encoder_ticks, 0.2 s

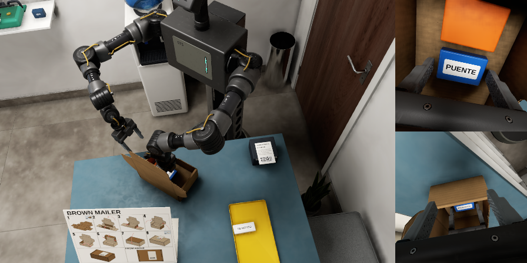R joints 89 22 -94 92 -63 10 66, 544 -55 136, -4 42 -91, -100 -9 0, 80. L joints 91 14 -115 87 -66 2 77, 543 132 34, 0 0 -100, -100 -7 0, 84. Torso joints 798. Base. Camera 938 749 1489, -39 -37 -84, -61 79 -7
3061,2303,980,3093,1328,2156,2798,80,3081,2206,744,3035,1303,2070,2928,84,798,0,0,2048

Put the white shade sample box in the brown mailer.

3061,2304,981,3095,1328,2156,2798,80,3139,2219,779,3080,1253,2108,2955,84,798,0,0,2048
